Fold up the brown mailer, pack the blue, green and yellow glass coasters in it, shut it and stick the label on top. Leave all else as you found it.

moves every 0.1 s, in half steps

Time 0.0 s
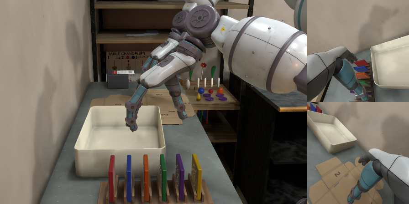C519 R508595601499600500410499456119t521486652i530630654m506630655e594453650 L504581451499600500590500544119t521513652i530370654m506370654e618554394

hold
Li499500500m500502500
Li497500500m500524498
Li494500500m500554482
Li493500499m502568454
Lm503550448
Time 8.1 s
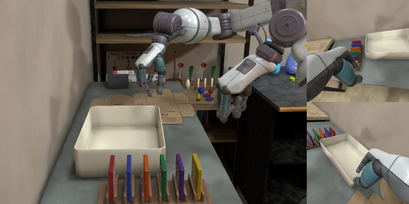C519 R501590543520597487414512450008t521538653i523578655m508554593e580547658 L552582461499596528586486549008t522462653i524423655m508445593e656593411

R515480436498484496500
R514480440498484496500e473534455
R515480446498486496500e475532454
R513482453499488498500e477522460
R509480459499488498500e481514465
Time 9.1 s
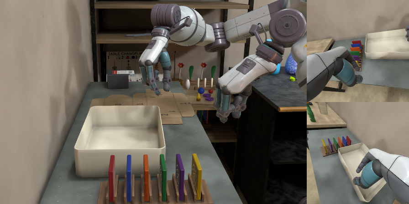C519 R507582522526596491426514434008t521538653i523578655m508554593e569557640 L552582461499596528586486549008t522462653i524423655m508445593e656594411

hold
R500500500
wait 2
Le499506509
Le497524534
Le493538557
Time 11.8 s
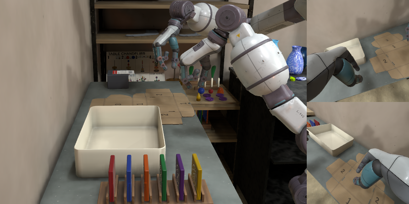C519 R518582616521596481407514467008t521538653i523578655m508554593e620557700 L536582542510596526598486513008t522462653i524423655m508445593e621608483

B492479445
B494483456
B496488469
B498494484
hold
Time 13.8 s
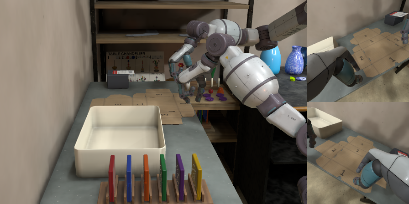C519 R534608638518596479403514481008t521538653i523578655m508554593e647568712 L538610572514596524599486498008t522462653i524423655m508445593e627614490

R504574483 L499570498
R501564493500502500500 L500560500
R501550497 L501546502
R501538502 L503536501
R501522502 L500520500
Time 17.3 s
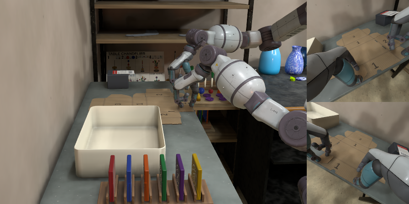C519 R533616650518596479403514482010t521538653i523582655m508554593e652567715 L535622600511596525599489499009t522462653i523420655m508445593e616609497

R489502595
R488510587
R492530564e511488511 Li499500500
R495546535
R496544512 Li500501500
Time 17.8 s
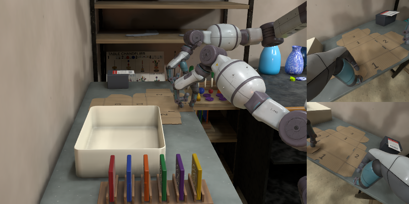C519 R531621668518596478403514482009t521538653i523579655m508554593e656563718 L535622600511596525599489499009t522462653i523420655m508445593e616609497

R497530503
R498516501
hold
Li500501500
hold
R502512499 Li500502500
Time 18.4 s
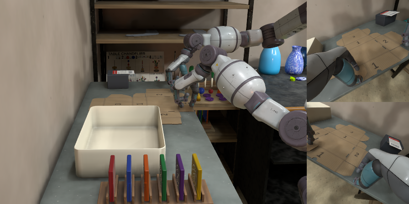C519 R531624669517596479403513482008t521538653i523578655m508554593e656565717 L535622600511596525599489499009t522462653i523421655m508445593e616609497

R503510490
R505508481499502498500
R505508476 L507526506
R502506480i500502501
R500498485i500503501
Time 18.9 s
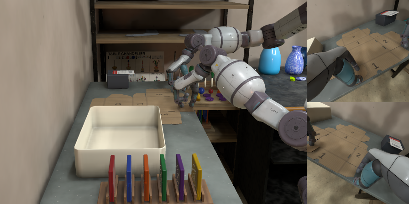C519 R532624666517596479402513483008t521538653i523577655m508554593e657565717 L535622600511596525599489499008t522462653i523422655m508445593e616609497

R500488485
R499478483
R500474478i500502500
R501472471
R502472462i500503500
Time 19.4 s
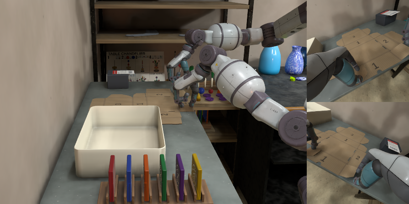C519 R532617664517596479402513484008t521538653i523577655m508554593e656563718 L535622600511596525599489499008t522462653i523422655m508445593e616609497

R503476454
R504484446 Li500500501
R507500439i499505502
R508514434i499506502
R508532434 Li500500501
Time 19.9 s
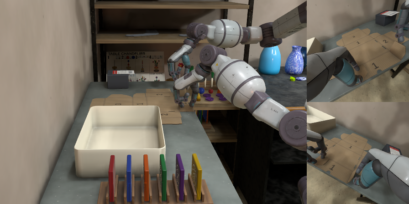C519 R532609652515596478402511483006t521538653i524575653m508554593e653564716 L535622600511596525599489499008t522462653i523422655m508445593e616609497

R509548442i499509503
R509564453i498510503
R503562464 Li499500500
R498546475 Li499499500
R500544485i500501500 L509524505i499498500
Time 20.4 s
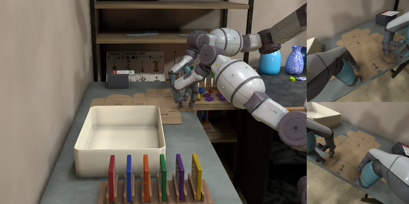C519 R534621640517596478402514483011t522538653i523583656m508554593e651572711 L535622600511596525599489499007t522462653i523423655m508445593e616609497

R500510494i500499500 L507506506i499497500
R504486498i500501500 L502484506498504494500e474484495
R500462511i500499500 L500462496i500500499e466476486
R495444526i500498499 L498444475
R500448537i500498499 L505448459
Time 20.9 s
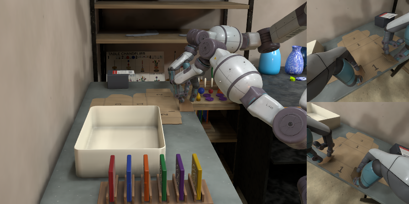C519 R533614642517596478402513483010t522538653i523581656m508554593e651569713 L535614599513596524599488497008t522462653i523421655m508445593e611606495

R501460545i500498499 L508460451
R498466553i500498500e506466521 L504468446i500501500
R488476550i500499500 L497476451
R455490527 L461488468
R423500501 L424500488
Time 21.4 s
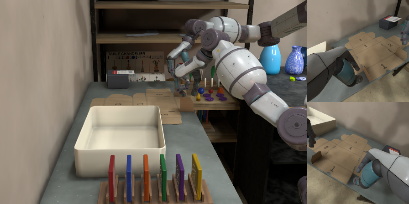C519 R529605654517596478402513483008t521538653i523578655m508554593e649563716 L533605587513596524599487497008t522462653i523422655m508445593e609603487

R403506486 L403506495i500499500
R401512480502500499500 L402510493e460468512
R411516467 L412516480
R422520456 L420522464
R428528445 L426532452
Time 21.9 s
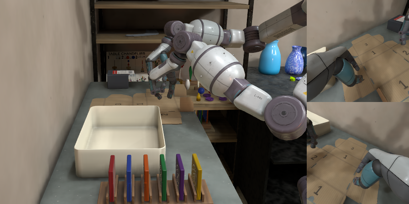C519 R505607647519596478403515482008t521538653i523578655m508554593e627568701 L509608582515596523599486497008t522462653i524422655m508445593e600595489

R429532438 L428534445
R429536438 L432540444
R436542444 L435544447
R458554461 L455552464
R482562482 L480558482
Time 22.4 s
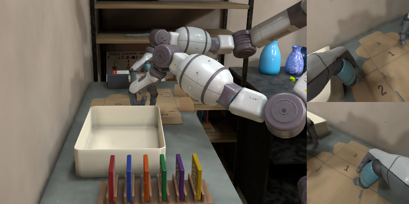C519 R488617632519596478403515482008t522538653i523578655m508554593e612571684 L491618569515596524599486497008t522462653i524421655m508445593e598593486

R496558495e502516488 L496548495
R500542500 L500528500
R503526501 L503514501500500500500
hold
Ri499504501
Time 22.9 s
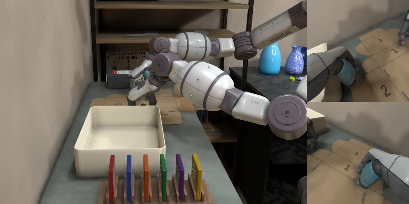C519 R487623632516596478402513482007t522538653i524576654m508554593e612573682 L491624568514596524599487497008t522462653i524422654m508445593e599594486

hold
Ri499505502 L501514502
R504522500i499506502 L501512513i499499501
R504520500 L499508524
Ri499507502 L499508529e491496515
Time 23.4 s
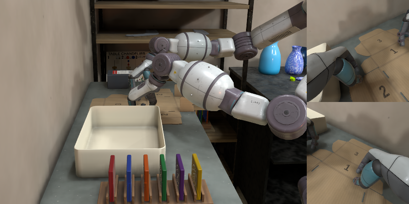C519 R487623632516596478402512483007t522538653i524576654m508554593e612573683 L491624570513596524599487497007t522462653i524424654m508445593e599594488

L497506525
Ri499507502 L498498516i499496501
Ri499508502 L499488507
L497478510i499496501
Ri498509502 L495470513i499496501
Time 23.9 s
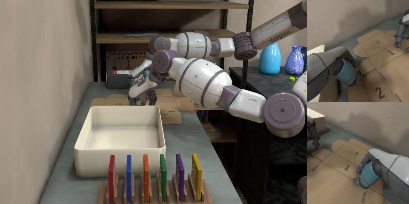C519 R487623632516596478402512483007t522538653i524576655m508554593e612573683 L491621573514596524599486497008t522462653i523422655m508445593e597593489

L496466521
Ri498510501 L497466529
R502522499 L497472540
L494480550
Ri498510502 L496494560
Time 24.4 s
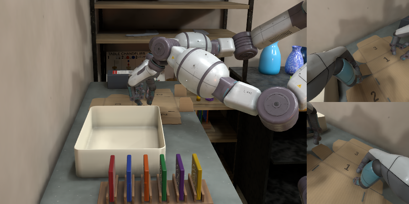C519 R487623632516596479402513483008t522538653i523578654m508554593e612573683 L490611578513596524599487498008t522462653i523423655m508445593e593590494

L497510566
L498530568i499494501
L499548565
L500568554i499492502
L500584537i498492502e505512528
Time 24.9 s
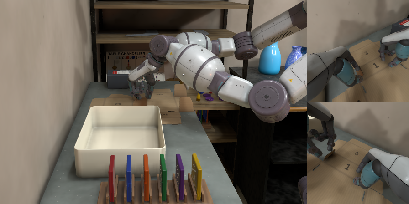C519 R487623632516596478402512483008t522538653i523578654m508554593e612573682 L490615594514596524599487497009t522462653i523420655m508445593e591589506

L492554529i499497500e503504518
R503514501i498511502 L493542516i499499500
R503484507 L500532506
R499456518i498511502 Li499498501
R492458549i500499500 L503526503498500496500
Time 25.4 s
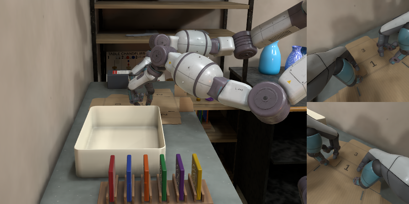C519 R487618633517596479402513483012t522538653i522587656m508554593e612572684 L488622598512596525599488497009t522462653i523421655m508445593e592590508

R491484579i501493499 Li499498500
R493504594i501492499
R491504594
R490504593 Li499497501
R491510588
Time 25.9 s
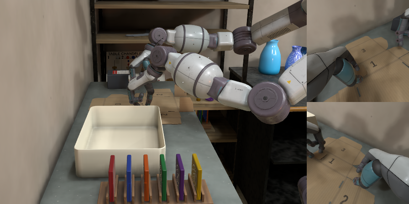C519 R486616656518596478403514482009t521538653i523579655m508554593e613567689 L488622598512596525599488497008t522462653i523422654m508445593e592590508

R493528563
R497548534
R497548510e500506496
R497532503
R496514502 Li499497502
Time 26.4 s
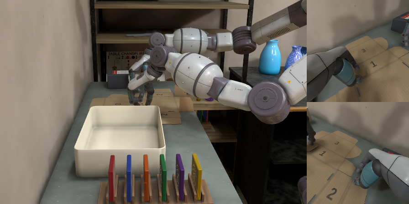C519 R485624665517596478403514482008t521538653i523578655m508554593e613567689 L488622598512596525599488497008t522462653i523422654m508445593e592590508

hold
Ri500501500
hold
R500512500
R501510491 Li499496500
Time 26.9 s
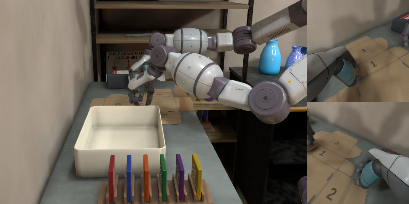C519 R485624665517596478402513482008t522538653i524578655m508554593e613567689 L488622598512596525599488497008t522462653i523422656m508445593e592590508

R502508480501502497500
R501508476
R500506478
R500498485i500502500
R500488485
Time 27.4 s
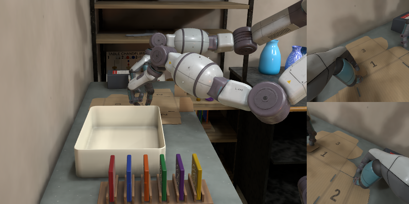C519 R486623663517596479402514484008t522538653i523579655m508554593e614568690 L488622598512596525599488498008t522462653i523422655m508445593e592590508

R497478482
R498474479i500501500
R499472472
R500472463 Li499496501
R500476452
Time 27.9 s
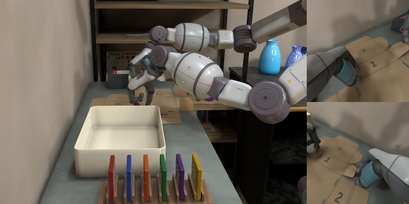C519 R485613659516596479402513485008t522538653i524577654m508554593e614566691 L488622598512596525599488498008t522462653i523422655m508445593e592590508

R501486445 Li499496501
R503500438i499503502
R504516436i499504502
R507534437i499506502
R508550441 Li499497501
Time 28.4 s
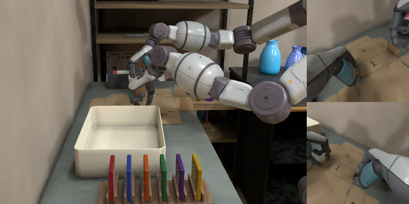C519 R486609643515596478402512483006t522538653i525575654m508554593e612567688 L488622598512596525599488497009t522462653i523420655m508445593e592590508

R506566452i498508502 Li499498501
R503566464i498506502
R496546476e499512487
R499544483 L506522504
R500512494i500500499 L507504506
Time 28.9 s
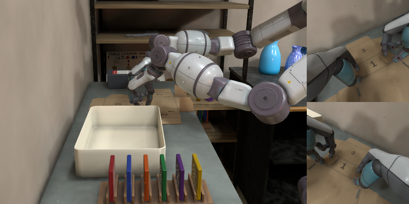C519 R487621636516596479402513484009t522538653i523581656m508554593e612572684 L488622598512596525599488497009t522462653i523421655m508445593e592590508

R501486497i500501500 L504484505498502494500
R497462510i500499499 L500462494
R497444525 L498444475
R503450538i500498499 L505448459i500502500
R502460547i500498500 L508462451i501502499
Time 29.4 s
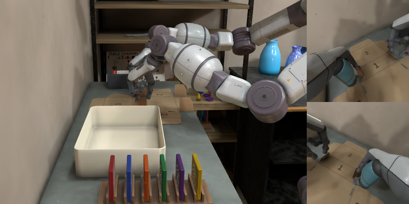C519 R487610642517596479402514483009t522538653i523580655m508554593e612568688 L489610592514596524599487497009t522462653i523420656m508445593e590588505

R496466554i500498500 L505468448i501503499
R498478548 L504476451500504500500i500501499
R514490518496496500500 L518490475497516503500t500501500
R531494487492492501500 L534500499495528509500e509502464
R540498471493490503500 L542504513494534511500i500499500
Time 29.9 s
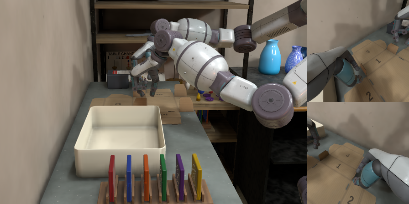C519 R490604647517596476403512479008t522538653i523578655m508554593e615565692 L494605585512597519598492483009t522463653i523422655m508445593e591588494

R542498470493492503500 L541504511494534511500
R542502470490492502500 L542506513496534510500
R537506470489490500500e528512515 L541506511496534510500
R535514469489490500500 L539504512494534511500
R535518469490490502500 L541504511494534511500
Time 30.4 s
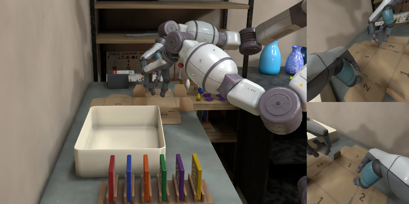C519 R500605638517594470405508470008t522538653i523578655m508554593e623569696 L505605588505599510588501453009t521463653i523421655m508445593e594589487

R535526470492490501500 L541502511496534510500
R532526472492492501500 L544504512496534510500
R531528470490492502500 L541504511496534510500
R529530471490492502500 L541504511496534510500
R526534474492492501500 L539502510494534511500
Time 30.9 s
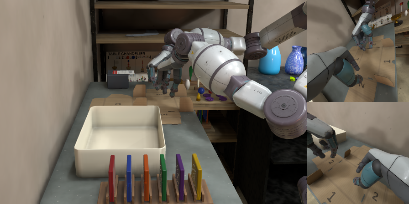C519 R509612630517592464408503462008t522538653i523578655m508554593e629575697 L516605591495600505568507427010t521463653i523421655m508445593e596589480

R522536480494492500500 L541502509494534511500
R513538488496496500500 L541502511496534510500
R505540496 L541504509496534510500
R502538499 L541504511494534511500
R502538499 L539504510495534509500
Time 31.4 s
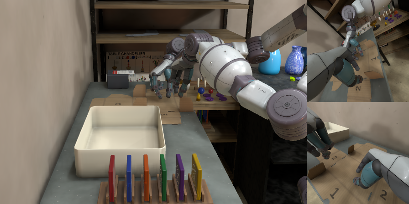C519 R511621628518591462409502460008t522538653i523578655m508554593e632580695 L527605594484599502540508409010t521463653i523421655m508445593e597587475

R500540500 L531502507496526506500
R500538500 L521502504498516505500
R502532499 L510502503499508503500
Rt498501500i500501500
Rt497501500
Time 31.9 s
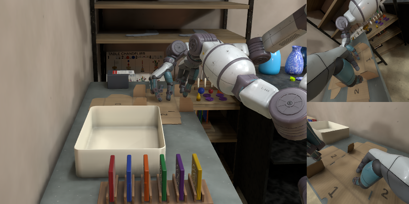C519 R511624628518591462409501460008t524537653i524578655m508554593e632581693 L531606594481598502530508405010t521463653i523421655m508445593e597586473

hold
Rt496501500i499501500
hold
Rt495501500 L493498503
L491500504
Rt495501500i499501500
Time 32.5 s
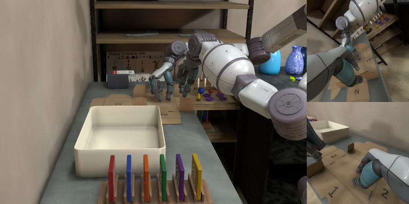C519 R511624628518591462409502460008t523538653i524578655m508554593e632581693 L530605595481598502530508405010t521463653i523421655m508445593e596586473

Rt494501499
L494500500
Rt494501499
Rt494500500i499502501 L494508502
Rt498504499i500497499m500500499 L494528507
Rt499509498i501493498m500500496 L495542509t500497500i500502500
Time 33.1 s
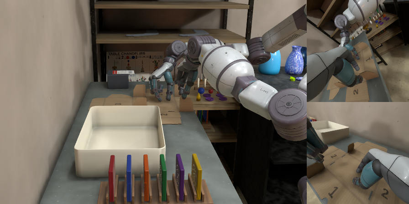C519 R511624628518591462408501460009t523537653i523578654m508554593e632581694 L530609595481598502530508405009t521463653i523421655m508445593e597587474

Rt500512497i502489497 L495542504t500495500i500504500
Rt499513497m500500496 L494530502t500495500i500504500
Ri501494498m500500496 Lt500498500i500501500
Rt495496502i498510503m500500503 Lt500491497i501509497m500500498
Rt493491503i497513504m500500503 L495502498t502483495i503516495m501501496
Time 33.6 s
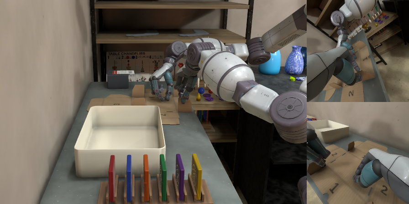C519 R512624628519591462409502460000t526545651i525569652m509554589e632581694 L530614596481598502530508405000t522455652i524428653m508445592e599589474

Rt492489503i498512504m500500503 L496504500t502476491i504523491
Rt492489502i498511503m500500502 Lt504473489i505525489m500500496
Rt491489502i498512503m500500502 Lt503475489m500500496
Rt491488502i498513503 Lm500500496
Rt490487502i498514503 L496504502t504474489i505524489m500500496
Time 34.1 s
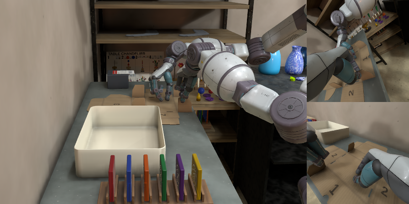C519 R511624628518591462408501460000t525543652i524573654m509554593e632581693 L530614596481598502530508405000t522450651i525433653m509446585e599589474

Rt490486502i498515503 L496504502499500498500i505525488m500500496
Rt490485502i498515502 L487504501502500488500m500500496
Rt489484502i498516502 L478504500501500476500
Rt489484502 L467506498500500470500m500499497
Rt490483502i498512502 L459510500501500471500
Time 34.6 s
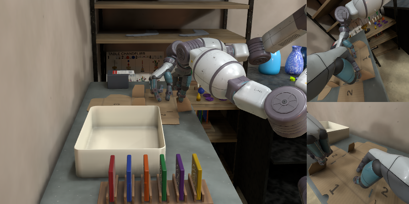C519 R511624628518591462408501460006t522541653i523581655m509554593e633581693 L527613595498600503530504405000t522450651i525433653m509445580e595586477

Rt490483502 L456514499501500480500
Rt489482502 L455520497
Ri498508502 L455524495
Rt490482502i498506502 L453530496
Ri498505501 L455536497501498502500
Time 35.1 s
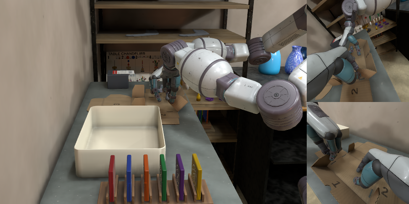C519 R511624627517591462408501460008t521539653i523581656m509554593e632581693 L517615595505600504530502405000t520449651i525433653m509445579e590583483

Rt490482501 L461540499500498504500
Ri498506500 L470542500499500507500
Rt490482501i498505500 L477544501t506479491i504521490m500500499
Ri499505501 L485532500500500504500t503491497i501509497
Ri499504501 L492516501t501500500i500499500m500500501
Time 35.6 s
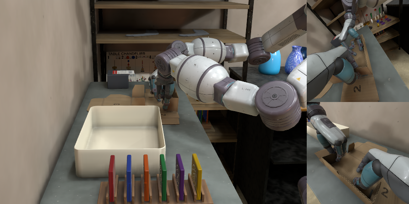C519 R511624627518591462408501460009t521538653i523581655m509554593e632581693 L512622594502600504531503405000t518450651i525434653m509445579e590584485

Lt501500500m500500501
Ri499504501 Lt502500500i500498500
Ri499503501 Lt502500500
Lt501502500i499498500
Lt501508500i499493500m500500502
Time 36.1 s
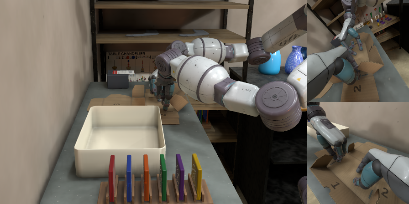C519 R511624627518591462408501460010t521537653i523579655m509554593e632581693 L512623594501600504531503405000t519452651i525431653m509445580e591585485

Rt490484502i499503500 L496500502t501506501i499495501m500499505
L496472502t502508502i499492502m500500506
L497438503499500498500t501506502m500499506e480472493
Ri499501500 L484422502500500496500i499496501m500501508
L464428502m500502505
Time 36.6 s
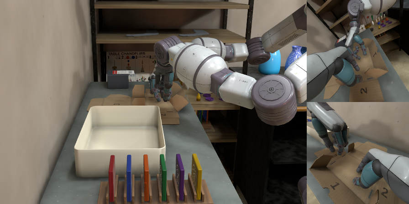C519 R511624627518591462408501460010t522537654i523581655m509554593e632581693 L510609594502600504531503405008t521462653i523422655m509445589e587580484

L440454501500500496500m500501505
Rt490484501i500499500 L420480500498500496500i500499500
L408500497498500496500
L409504499
Ri500498500 L426506498499500498500
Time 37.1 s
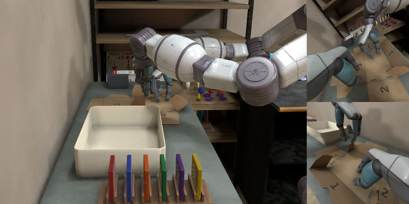C519 R511624627518591462408502460010t522537654i523580655m509554593e632581693 L489604593505600504530502405009t521463653i523421655m509445593e577569495

L450506499
Rt489485501 L472506501
Ri500498499
Rt489486501
Ri500498499
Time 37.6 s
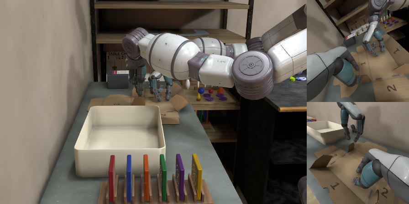C519 R511624627518591462408502460008t522537653i523578655m509554593e632581693 L484605593505600504530502405009t521463653i523421655m509445593e575566500

hold
Ri500501501
L497506503
Ri500501500 L497508503
hold
Rt489486501
Rt488486500
